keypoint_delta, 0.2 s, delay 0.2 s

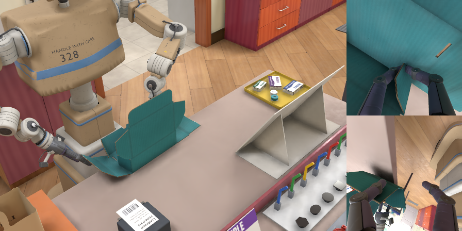R -390 1011 1100, 63 77 14, -64 40 66, 81, tips 0 -49 146, 0 49 147. L -96 1030 1219, 6 95 -32, 25 29 92, 0, tips 0 9 141, 0 -4 145. Base. Camera 1846, -3 60 80, 100 5 0

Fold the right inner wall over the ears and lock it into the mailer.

R571446570460520425457532428t500500500i500500500 L498511503500502503499502503t500489495i500529482 B500500500
